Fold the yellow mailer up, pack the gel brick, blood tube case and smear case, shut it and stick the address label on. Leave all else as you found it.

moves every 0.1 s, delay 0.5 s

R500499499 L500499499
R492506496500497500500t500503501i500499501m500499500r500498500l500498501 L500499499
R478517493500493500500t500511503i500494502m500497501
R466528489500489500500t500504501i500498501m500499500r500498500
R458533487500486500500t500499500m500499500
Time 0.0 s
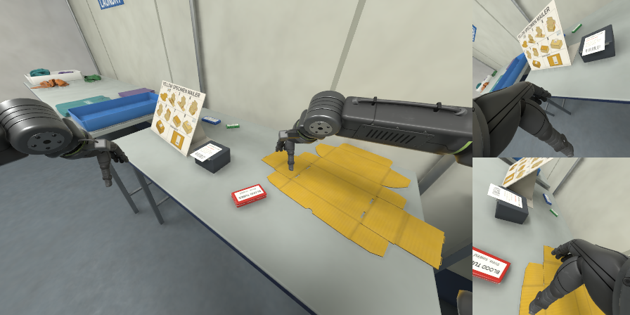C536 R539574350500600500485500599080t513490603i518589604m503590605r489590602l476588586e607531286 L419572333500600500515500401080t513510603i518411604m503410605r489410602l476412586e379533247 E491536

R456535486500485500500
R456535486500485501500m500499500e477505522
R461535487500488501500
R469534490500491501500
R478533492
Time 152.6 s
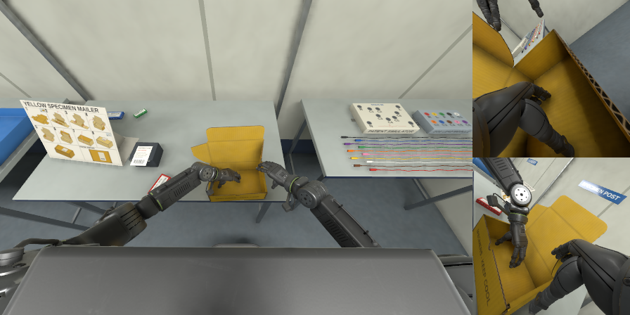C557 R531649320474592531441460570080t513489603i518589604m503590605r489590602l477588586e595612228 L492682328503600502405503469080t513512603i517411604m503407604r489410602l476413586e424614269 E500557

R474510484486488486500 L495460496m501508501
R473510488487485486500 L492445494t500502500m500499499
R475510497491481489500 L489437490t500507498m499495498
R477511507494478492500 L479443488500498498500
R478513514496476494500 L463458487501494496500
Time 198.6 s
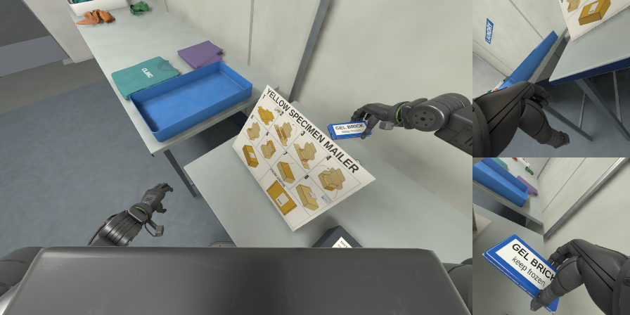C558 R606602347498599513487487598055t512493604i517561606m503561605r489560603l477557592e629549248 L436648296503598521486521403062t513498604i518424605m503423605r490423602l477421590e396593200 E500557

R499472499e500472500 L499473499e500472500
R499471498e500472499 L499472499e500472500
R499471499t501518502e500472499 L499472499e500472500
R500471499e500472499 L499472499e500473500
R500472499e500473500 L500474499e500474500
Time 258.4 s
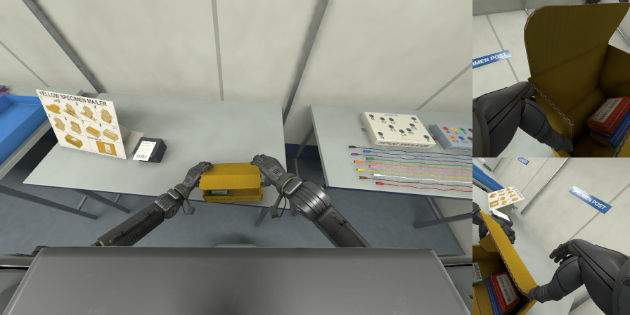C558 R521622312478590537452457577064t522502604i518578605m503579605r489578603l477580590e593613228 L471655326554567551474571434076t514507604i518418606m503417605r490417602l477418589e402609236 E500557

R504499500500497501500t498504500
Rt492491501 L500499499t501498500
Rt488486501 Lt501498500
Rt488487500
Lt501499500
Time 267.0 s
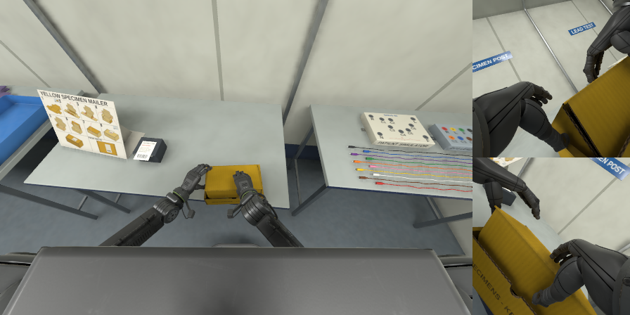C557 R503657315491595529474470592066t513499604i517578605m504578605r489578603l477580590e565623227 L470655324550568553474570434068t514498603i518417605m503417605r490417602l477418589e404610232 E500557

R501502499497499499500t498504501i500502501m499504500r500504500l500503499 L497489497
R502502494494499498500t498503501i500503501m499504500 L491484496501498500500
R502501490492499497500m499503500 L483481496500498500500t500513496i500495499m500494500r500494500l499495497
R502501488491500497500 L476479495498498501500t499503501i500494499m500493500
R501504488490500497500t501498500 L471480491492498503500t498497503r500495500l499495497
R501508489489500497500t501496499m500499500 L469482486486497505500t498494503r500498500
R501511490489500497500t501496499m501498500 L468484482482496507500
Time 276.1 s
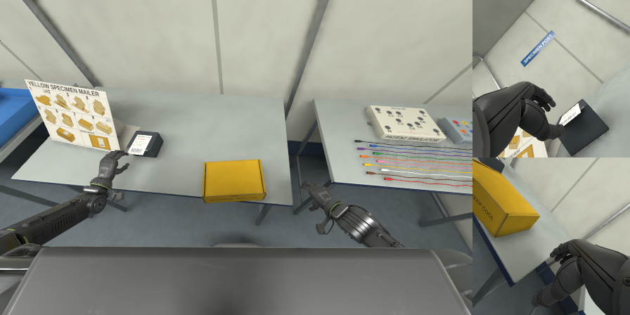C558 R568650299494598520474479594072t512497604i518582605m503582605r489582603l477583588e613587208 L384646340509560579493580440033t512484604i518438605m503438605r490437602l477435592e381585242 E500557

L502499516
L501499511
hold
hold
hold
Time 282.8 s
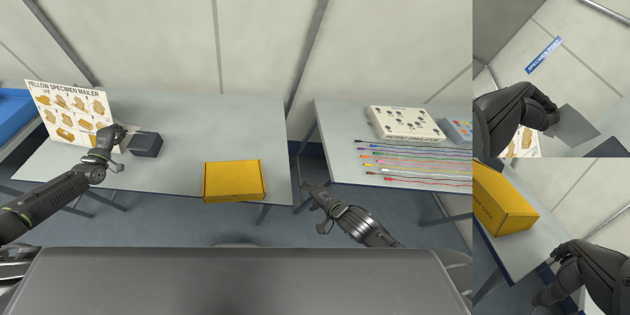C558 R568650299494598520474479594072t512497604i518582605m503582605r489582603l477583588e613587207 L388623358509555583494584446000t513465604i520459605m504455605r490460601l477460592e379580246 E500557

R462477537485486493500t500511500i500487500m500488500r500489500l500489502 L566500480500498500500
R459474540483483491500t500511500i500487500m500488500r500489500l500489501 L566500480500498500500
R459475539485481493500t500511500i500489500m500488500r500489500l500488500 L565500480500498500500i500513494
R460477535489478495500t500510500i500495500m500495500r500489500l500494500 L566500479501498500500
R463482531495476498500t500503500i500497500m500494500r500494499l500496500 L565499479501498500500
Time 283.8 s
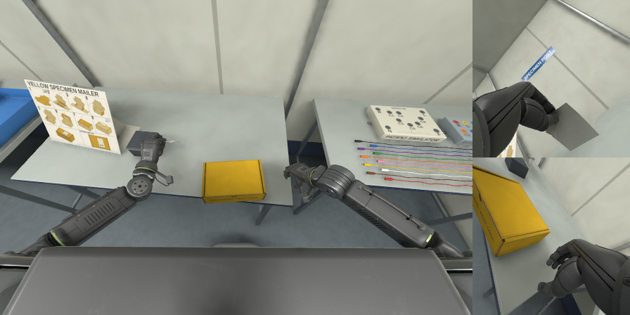C558 R552641314503600499452502588031t512517605i518559605m504561606r489562603l477563592e614594240 L433621344503554584498584446000t512465603i515458605m503455604r490461601l477460592e388596237 E500557

R479493518502482503500t500495501m500501500 L566499479501498500500
Rm500501500 L565499479501498500500e552525500
L565500479500498500500e553522501
Rt500499500 L563500480500498500500i501512494m500503499
L556502482
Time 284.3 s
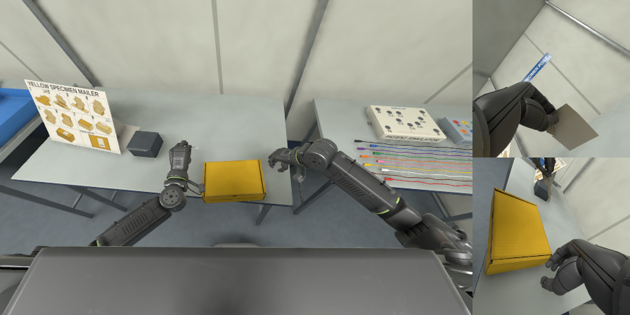C558 R538636325501600499424501565017t513526603i518554605m504557605r489559602l477560592e607598258 L459621336500554584500584446000t512465603i515458605m503456604r490461601l477460592e403611236 E500557

L547504485500499500500i500510495
L540506487500499500500i496503499m500504498
L535506489
L524504492t503487495i497506498
R499499499 L513502495t503488496i498511495l500501500
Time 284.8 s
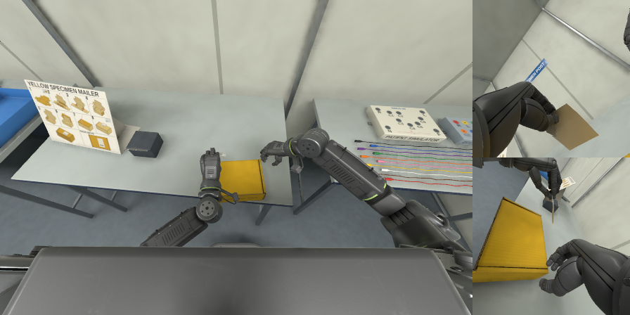C558 R533635330498600501415498552024t513521604i518558605m504558605r489559602l477560592e603598264 L485621328496553585502585447000t512466603i517458605m503455604r490461601l477460592e424621235 E500557

L504501497500500499500i499513494m501504498
hold
Li498510496m501505498
Lt503486495i495503499
hold
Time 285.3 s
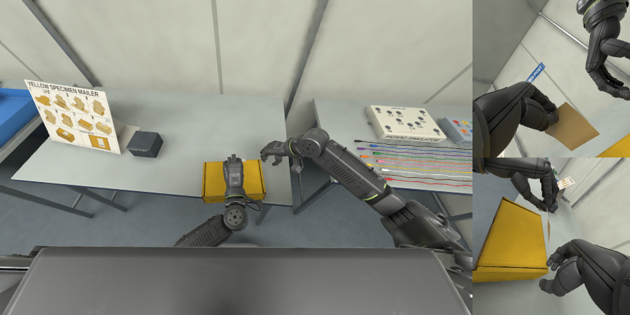C558 R533635330498600501415498553024t513521604i518558605m504558605r489559602l477560592e603598264 L502623324495553585502585447000t512465603i518457606m503455605r490461601l477460592e439624235 E500557

Lt504487495i497509496m500506497
R498500499 L498500500t504487495i498513494m500507497
hold
hold
R499499499
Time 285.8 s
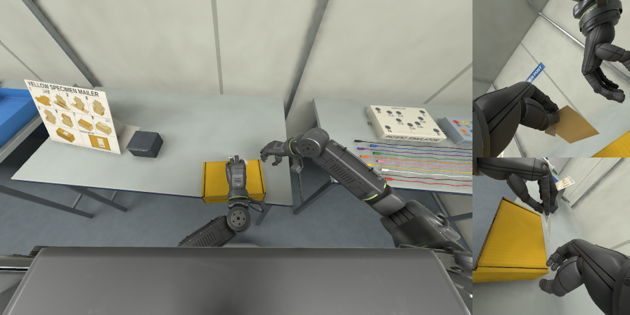C558 R533635330498600501415498553024t513521604i518558605m504558605r489559602l477560592e603598264 L503624323495553585503585447000t512465604i520458605m504455605r490461601l477461592e440624235 E500557

L499499499t503486495i498512495m500505498
hold
hold
L499509497t502485494i495508496
L499519495
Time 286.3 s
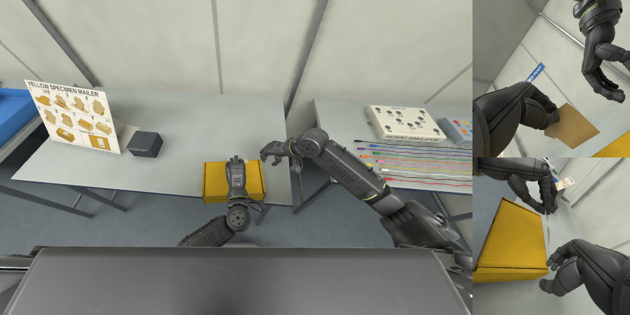C558 R533635330498600501415498553024t513521604i518558605m504558605r489559602l477560592e603598264 L503624323495553585503585447000t513465604i519458605m503456605r490461601l477461592e440624235 E500557

L499525491
L500525487i498513494
L500523485
R496500499 L500521483
R478504501 L500521483i496511495
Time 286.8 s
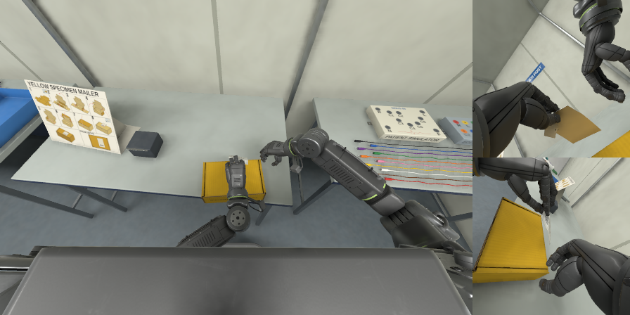C558 R533635330498600501415498553024t513521604i518558605m504558605r489559602l477560592e603598264 L503624323495553585503585447000t514466605i521459605m503456605r490461601l477461592e440624235 E500557

R456509504 L500520484i496509496
R439512506 L500519488e499500499
R432514507 L499517491i498512495
R438516504 L499515493
R448518500 L499514493
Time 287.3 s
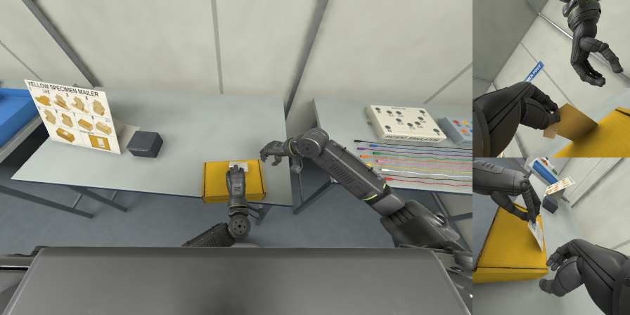C558 R533635330498600501415498553024t513521604i518558605m504558605r489559602l477560592e603598264 L503634319495553585503585447000t514466605i521459605m503457605r490461601l477461592e439624232 E500557

R462518498 L500510495
R473517497
R485516498 Lt501485494m501506497
R492515499
R497514500
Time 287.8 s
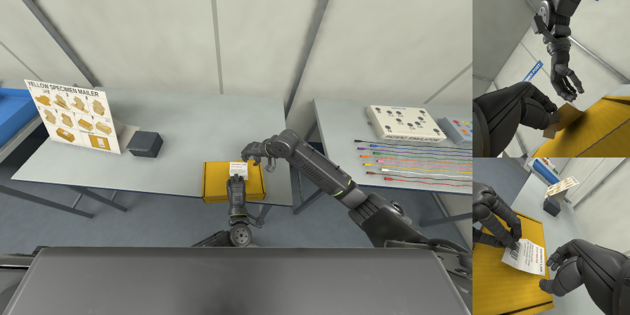C558 R512640332498600500415499553025t513521604i518558605m504558605r489559602l477560592e588606272 L503641314495553585503585447000t514466604i519458605m503457605r490461601l477461592e439624231 E500557

R499512499 L499501500
R499509499 L499503497498500500500
L499506495497500500500t501488496i498508497m501504498
L500505495497500500500t500496499i499503499m500501500
Rt500502500i500499500 L500503496t500500499i500499500m500498500r500499500
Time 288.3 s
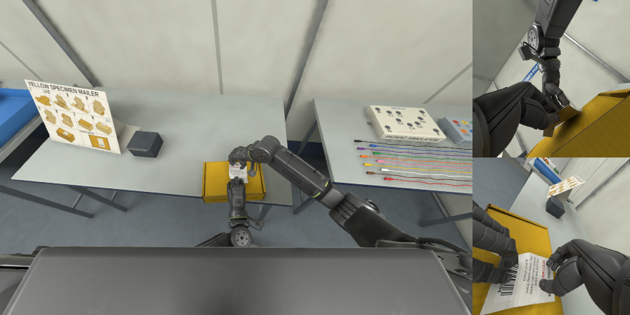C558 R502647332498600501415498553025t513521604i518558605m504558605r489559602l477560592e579610273 L503644313495553585503585447000t513466604i519459605m503456605r490460601l477461592e439624231 E500557

Rt501507499i500497500m500499500 Lt500500499m499497500l500498500
Rt501512498i500495499m500498500 L500499498499500500500t500501499i500498500m500497500r500498500l500497500
Lt500501499i500497501m500496500r500497500l500496500
Rt500508498m500499500 Lt500504500i500491501m500494500r500492500l500494500
Rt500499500i500498500m500501500 Lt500511500i501481500m500490500r500490500l498486501
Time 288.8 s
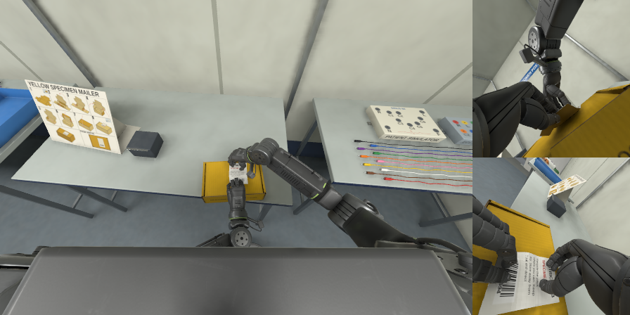C558 R501649333498600501415498553024t512520604i518558605m504557605r489559602l477560592e578610273 L503645313495555584503584445000t513467605i518458605m503457605r490460601l477461592e439624231 E500557

Rt500496501i500500501m500503501 Lt500518499i500481499m500486500r500483501l499482500
Rt500494502 Lt500519498
Rt500495501i500502501 Lt500516498i499493499m501493500r500489501
Rt499495501 Lt500513499l501495500
Rt499495501i500504501 Lt500512500
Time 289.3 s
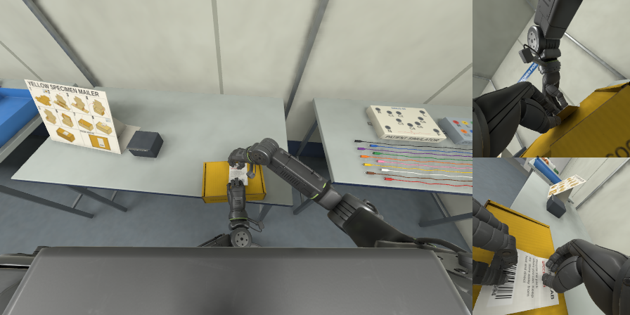C558 R501649333498600501415498553011t513531602i518555604m504554604r489559602l477560592e578610273 L504646312495556583503583444003t513470604i518456606m503452605r490456601l477456592e440624230 E500557

hold
Rt499495501m500503501
Lt500511501
hold
Lt500512501
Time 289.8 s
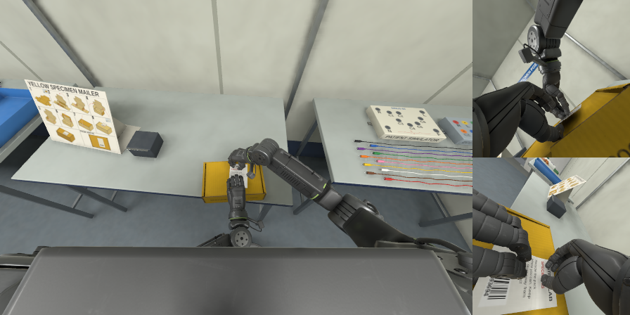C558 R501649332498600501415498552013t514528603i518553604m504555604r489559602l477560592e579610273 L503645313495556583503583445034t513485603i518438605m503438605r490438602l477438592e440624230 E500557

Rt499495501
Lt501512501
L500502497
L500502494499500500500
L500502491t501511500
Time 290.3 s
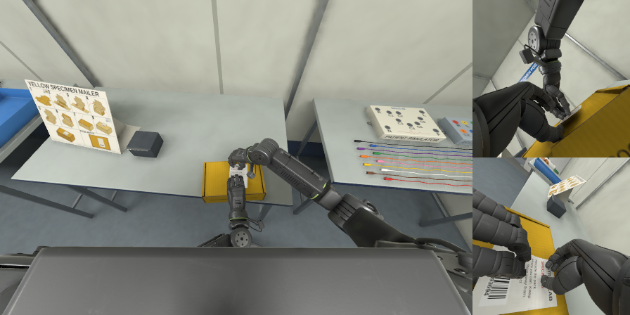C558 R501649333498600501415498553015t514527603i518553604m504555604r489559602l477560592e578610273 L504645312495556583503583444035t512485603i518438605m504438605r490437602l477436592e440624230 E500557

L501501489498500500500
L501500486
L501499482498500500500
L501498479
L501498477498500500500t499510500
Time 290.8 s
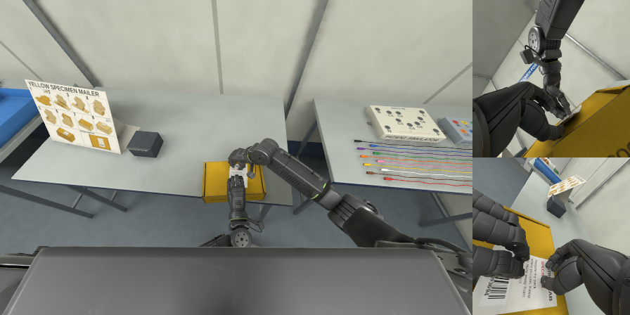C558 R501649333498600501415498553016t514526603i518553604m504556604r489559602l477560592e578610273 L504645312495556583503583444035t513485604i518438605m504438605r490437602l477436592e439624230 E500557

L501498479
hold
hold
Rt497501501
Rt497502500i500502500m500500501 Lt499509500
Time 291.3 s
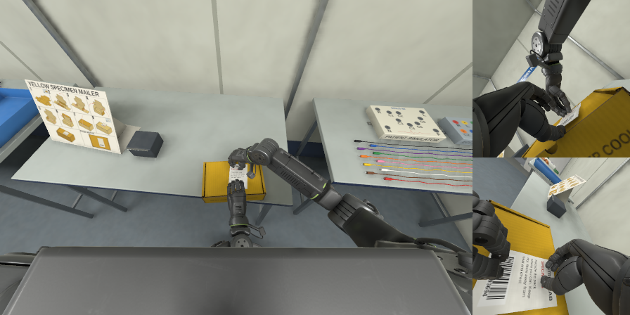C558 R501649333498600501415498553016t514526603i518553604m504556604r489559602l477560592e578610273 L504645306495558582503582442036t514486604i518438605m504438605r490437602l477436592e439624226 E500557

Rt498502500
Rt498501500
Rt498500500 Lt498508501
hold
Lt498507500
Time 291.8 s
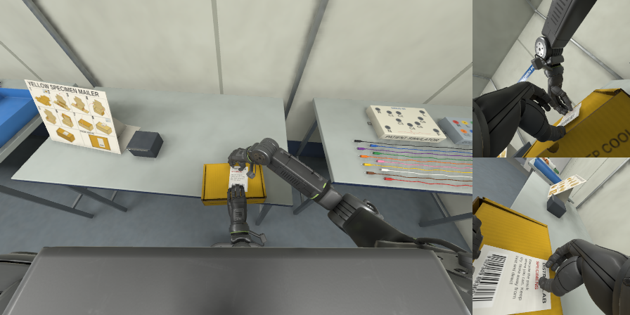C558 R501649332498600501415498553021t515523604i518555605m504557605r489559602l477560592e578610273 L504644302495558581503581442037t513487604i518438605m504438605r490437602l477436592e438623223 E500557

Rt499499500
R502501495 L490497491498501500500t498515499i500493500m500493500r500493500l500493500
R503495489500501500500t499500500 L473492482497502500500t499522498i500488500m500488500r500488500l500488499e473489476
R507492486t498502500m500501500 L455487472496503500500t498526497i500487500m500487500r500487500l500488498e453482468
R514492487i500499500 L444484467495503500500t497524495i500492500e441474467
R516498491t499497501i500502501m499502500 L438483470495503500500t497518495i500495500m500495500r500495499l500496499e434469476
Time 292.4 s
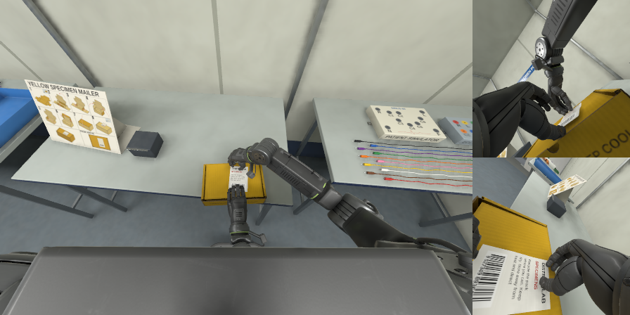C558 R501649333498600501415498552020t514523604i518556605m504557605r489559602l477560592e578610273 L504644302495558581503581442037t513487605i518438605m504438605r490437602l477436592e438623223 E500557

R512508495 L435483478495502500500t499510496i500492500m500492500r500492500l499494498e433465484
R506512498 L433484489494502500500t501501500i500489499m500488500r500491500l499491496e433461493
R502510499 L430486498494501500500t501496502i500490499m500489500r500489500l499492496e434457502
R501503499 L428486504493500500500i500494499l500494497e434452509
R501496499 L427487508493499500500t500496502e436446516
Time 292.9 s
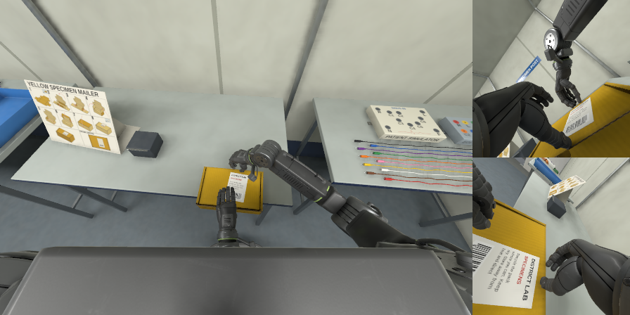C558 R503647329498600501415498553019t513525603i518556605m504557605r489559602l477560592e581610270 L493641295497561579502579439070t513507604i518424605m504424605r490424603l477423591e427619215 E500557

R492493496 L427487510493499500500
R478492491 L427487510494499500500
R471498489 L439488508495499501500
R477507491 L461491505
R489511495 L482495502
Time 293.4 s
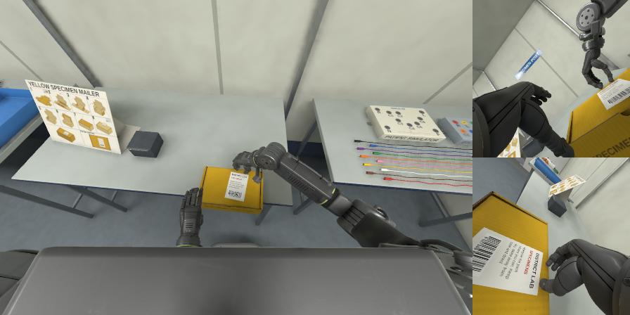C558 R506649329498600501415498553024t513522604i518558605m503558605r489559602l477560592e584610269 L467636290500568573500573432080t512513602i518411604m503411605r490411602l476413586e400603213 E500557

R498509497
R501503498 L500499499500500500500
R501496499
R507492495
R519492488t502499501
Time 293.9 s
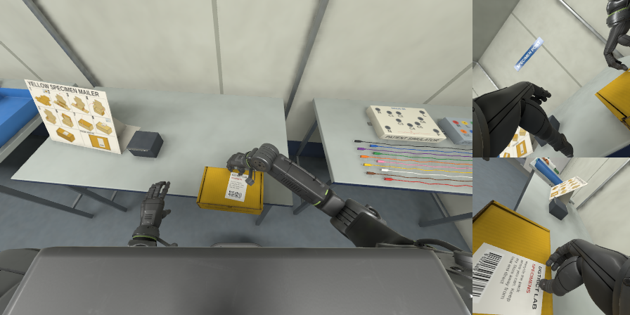C558 R499648326498600501415498553025t513521604i518558606m503558605r489559602l477560592e580612269 L442632293500574567501567426080t512511603i518411604m503411605r490410602l476412586e380580221 E500557

R524498484t501500500
R520508487
R511512493
hold
R501502499
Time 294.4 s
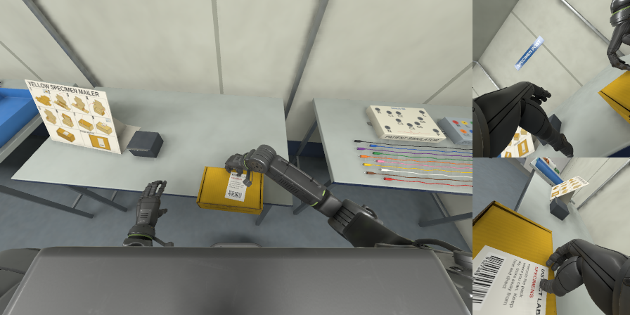C558 R499648325499600501415498553025t512521604i518558606m503558605r489559602l477560592e579612269 L440632293499574567501567426080t512511603i518411604m503411605r490410602l476412586e379578222 E500557

R501496499t499499500
R495492495
R484492486
R479497482
R484508484
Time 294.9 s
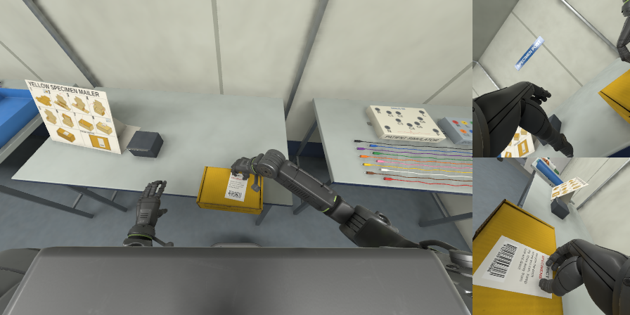C558 R505649322498600501415498553024t513521604i518558606m503558605r489559602l477560592e585612266 L440631294499574567501567426080t512511603i518411604m503411605r490410602l476412586e378578223 E500557

R492511491
R498510497
R501501499
R501495499
R507492497t501501501m501500501
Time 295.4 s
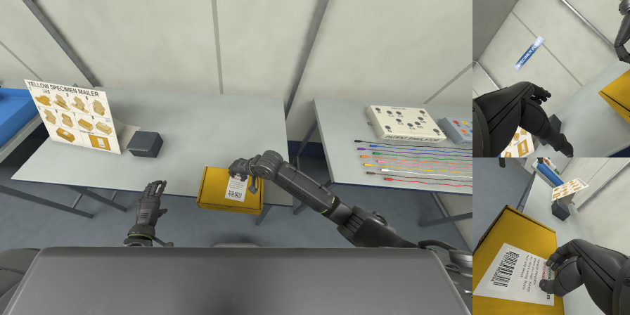C558 R501647318498600501415498553025t512520604i518558606m503558605r489559602l477560592e583613265 L440631293499574567501567426080t512511603i518411604m503411605r490410602l476412586e379578222 E500557

R518491494
R523498492
R519508493
R510512496
hold
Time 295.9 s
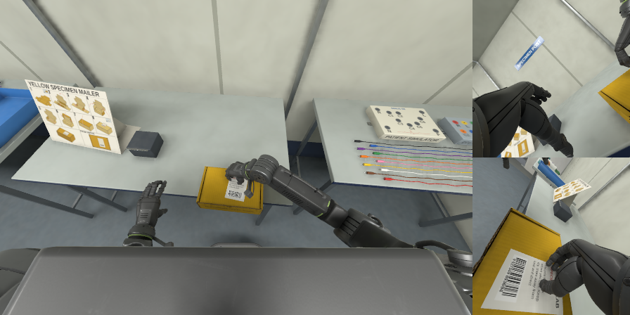C558 R499649317498600501415498553025t512520604i518558605m503558605r489559602l477560592e581614264 L440632294499574567501567426080t512511603i518411604m503411605r490410602l476412586e379578222 E500557

R501502499
R501496499m499500500
R502492494t500499500
R503492484t500499499m500499499
R504498479
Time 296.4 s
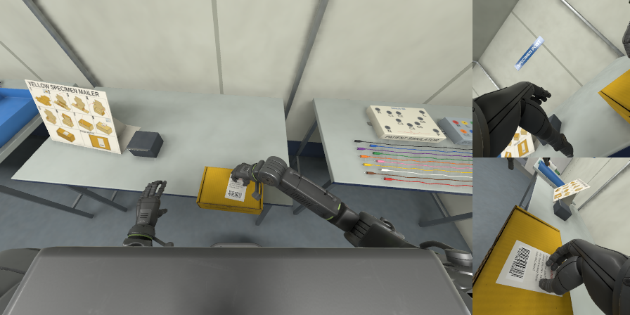C558 R505649315498600501415498553024t513521605i518558606m504558606r489559602l477560592e587612261 L440631294499574567501567426080t512511603i518411604m503411605r490410602l476412586e378578223 E500557

R503508482
R502512490
Rt500500501
R500501499
R501494499
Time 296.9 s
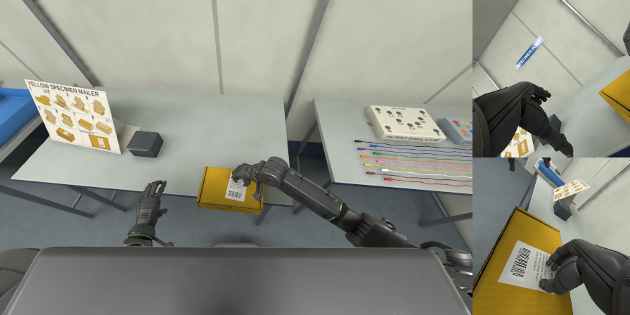C558 R505647313498600501415498553025t513521605i518558606m503558606r489559602l477560592e588612260 L440632293499574567501567426080t512511603i518411604m503411605r490410602l476412586e379578222 E500557

R494491498
R482491497
R477498496
R482507496
R492511498
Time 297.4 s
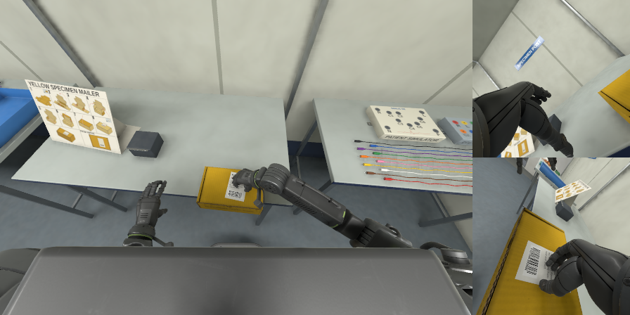C558 R506649309498600501415498553024t513520604i518558605m504557605r489559602l477560592e589612257 L440632294499574567501567426080t512511603i518411604m503411605r490410602l476412586e379578223 E500557

R498509498
R501500499
R501491499
R510482499502502502500t501494500i500505500m500506501r500505500l500505500
R526475498504506505500t500489500i500510500m500511501r500510500l500509500
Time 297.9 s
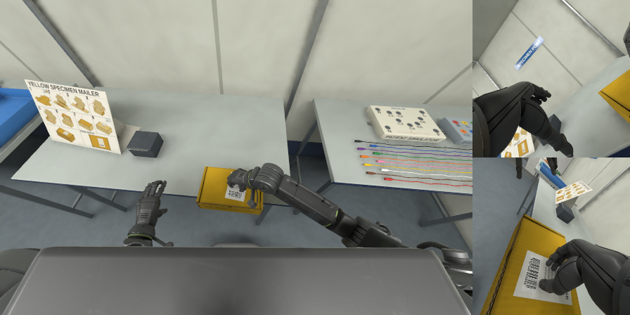C558 R500648308498600501415498553024t513521605i518558606m504557605r489559602l477560592e585614259 L440632293499574567501567426080t512511603i518411604m503411605r490410602l476412586e379578222 E500557

R543474496506510508500t500487500i500513500m500514501r500512500l500513500e541487468
R555475494508513510500m500510500r500509500e551479458
R561476493509514511500t500500499i500500499m500500499r500500499l500500499e556471452
R563478493510515511500t500497500i500502500m500502500r500503500l500502500
R563481492510516510500t500492500i500508500m500507500r500508500l500507498
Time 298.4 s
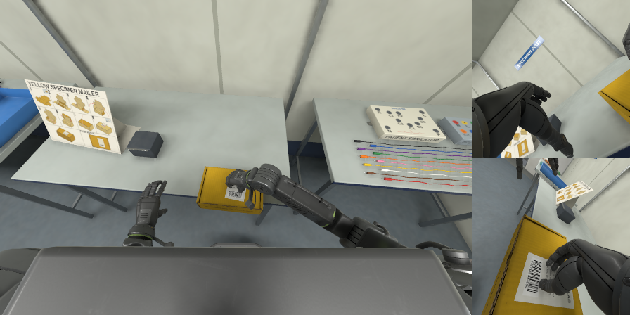C558 R500647308498600501416498553026t513520605i518559606m504558605r489560602l477561592e585614258 L440632293499574567501567426080t512511603i518411604m503411605r490410602l476412586e379578222 E500557

R562485490509517508500t500485500i500514500m500514500r500513500l500513496
R562489487509519507500t500483499i500513500m500517500r500514500l500512495
R562491486509520506500i500511498
R562492485509520506500r500507500l499505497
R562493485508520505500r500504500
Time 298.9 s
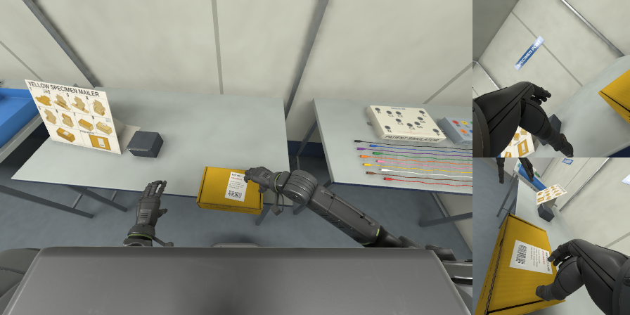C558 R519638307486598512427482566047t513510605i518569605m504570605r489570602l477571592e603606244 L440632294500574567501567426080t512511603i518411604m503411605r490410602l476412586e378578223 E500557

R553495488507517504500
R536497492
R518499496502506500500
hold
hold
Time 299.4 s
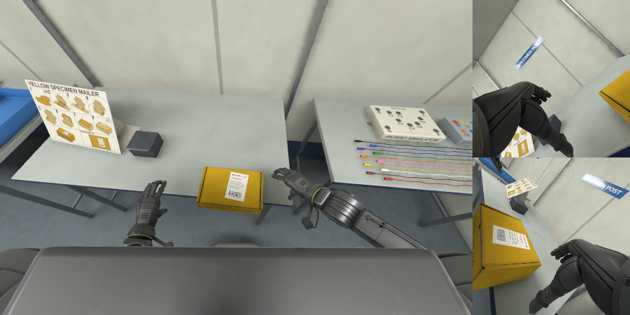C558 R544632303481594529449466579080t513490603i518586605m503589606r489587603l477585587e617589221 L440631294499574567501567426080t512511603i518411604m503411605r490410602l476412586e378578223 E500557

hold
hold
hold
R501500500 L501500500
hold
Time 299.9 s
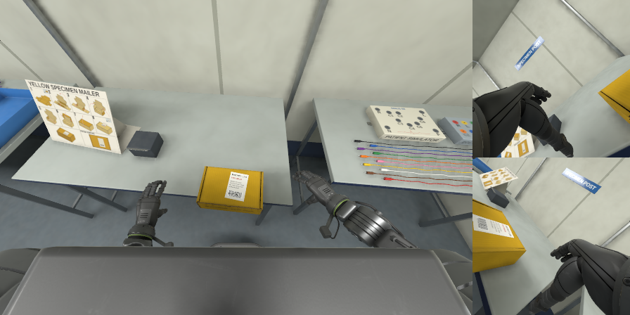C558 R557631301482591537462459583080t512490603i518585605m503589606r489590602l477585587e615582206 L440631294499574567501567426080t512511603i518411604m503411605r490410602l476412586e378578223 E500557

hold
hold
hold
hold
hold
Rl500502499
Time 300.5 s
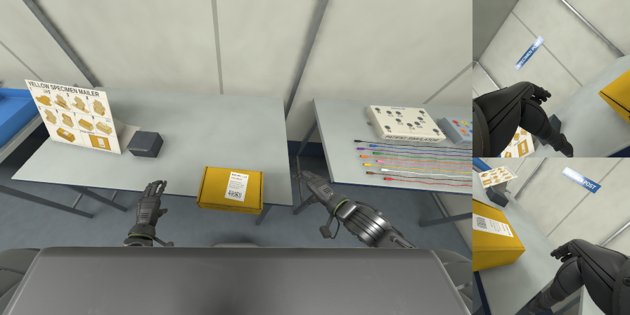C558 R558631301483591537462460583080t512490603i518586605m503589606r489590602l477586587e615582206 L440632294499574567501567426080t512511603i518411604m503411605r490410602l476412586e379578223 E500557

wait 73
R489508484500497500500t500507502i500498501m500498500r500498500l500498501 L504506494499508501500t500496501i500502501m500502500r500502500l500502501
R477517469500494500500t500513501i500492500m500492499r500492500l500494503 L507513488498516501500t500491501i500508501m500508500r500508500l500506503
R467524456501491500500t500516501i500489500m500489499r500489500l500492504 L509520483498523501500t500487501i500512501m500512500r500512500l500509504
R463527451501490500500t500512500i500489500m500489500r500489500 L510522481497525501500i500512500m500512500r500511500
R463527450500489500500t500510500i500489500m500487500r500489500l500494503 L510522482497526501500i500511500m500512500r500511500l500505503
R463528450500489500500t500506500i500495500m500489500r500489500l500492502 L510522482497526501500i500510500m500511500r500510500l500508502
R464528450499489501500i500496500m500495500r500496500l500491502 L511522483497527501500t500497498i500505500m500505500r500504500l500509502
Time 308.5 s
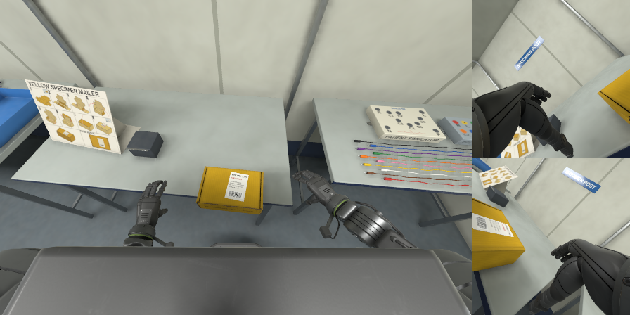C558 R557631300483591537462460583080t512491603i518587605m503589606r489589603l477587586e615582206 L440632293500574567500567426080t512510603i518411604m503411605r490411602l477412586e378578223 E500557

R464528453500490501500t500502500i500499500m500501500r500496500l500495500 L511523482497527501500t500496500i500499500m500501500r500504500
R463528468501495501500t500507499i500496500m500501500l500497500 L511522483497526501500t500495500i500503500m500502500
R463528486502501502500t500501500i500498500m500498500 L512523483497525501500t500499500i500502500m500502500
R462528501503505502500t500505500i500497500 L518525487497518501500t500496500
R462528508503507503500t500497500i500500499m500497500 L526527492498511500500t501494500i500502500m500502500
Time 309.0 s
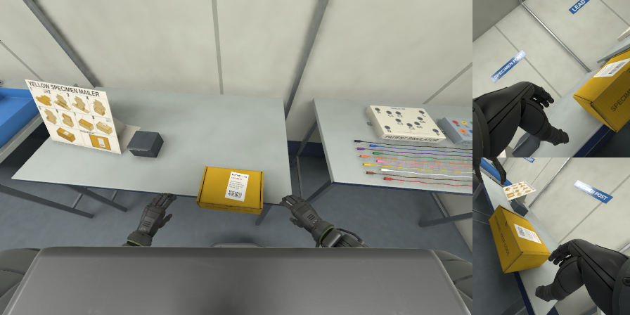C558 R543642282479591535451459577048t513510605i518570605m503571605r489572603l477576591e607584194 L445640287520576561474565428054t512496605i518429605m504429605r490428602l477423591e376573227 E500557

R462529510503508503500t500497500i500500499 L534529497499503500500t500498500i500499500m499500500
R464527509503507503500i500501500 L540529500500498499500t500499500i500499500m500499500
R474519507502505502500 L543530501501495499500i500499500m500499500
R485510505 L541529503501494499500
R495504507 L531521507
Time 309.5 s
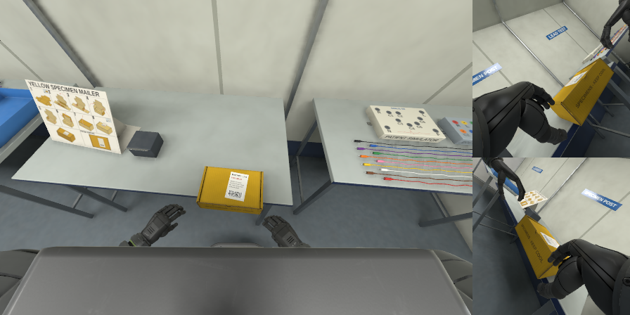C558 R529653271476590536448456574042t513514604i518567605m504569605r489568603l477570592e593591186 L451649280538579549450562439047t512492605i518433605m504432605r490431602l477430592e376573229 E500557

R500502513 L520512513
R502501517 L510505517
R502501520 L505502520
R502501521 L503501520
R502501522 L503500522
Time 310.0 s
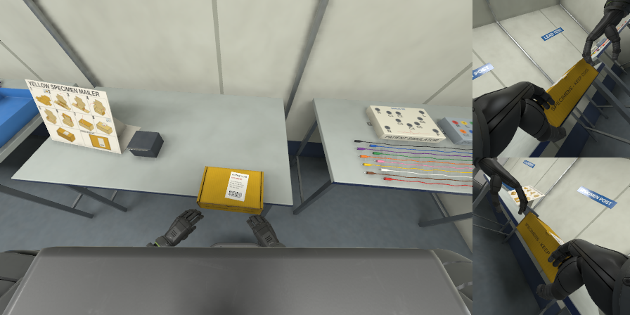C558 R516662274476588541456452576044t512511604i518568605m504568605r489568603l477570592e574601184 L466661279539578549451563439044t513489605i518432605m503432605r490432602l477430592e387592222 E500557

R503501523 L503500522
R503500524 L503500524
R503500524l499502500 L503500524
R503499524 L503499525e504507512
R503500524 L503499524e504506513
